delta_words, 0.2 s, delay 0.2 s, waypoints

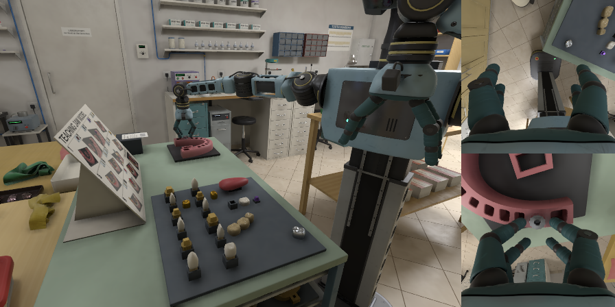R -227 354 1148, 0 100 7, -99 1 -17, 34, tips 18 -25 131, 19 25 131, -19 21 130, -19 -21 130. L 275 138 392, 0 100 0, -69 0 72, 112, tips 19 66 131, 19 -66 131, -19 -66 131, -19 66 131. Base. Camera 418, 0 37 93, 100 0 0

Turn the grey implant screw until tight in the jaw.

R left 6 near 4 ccw 23 close 1t500500500i500500500m500504501r500496500 L right 0 tipaway 0 B501501500
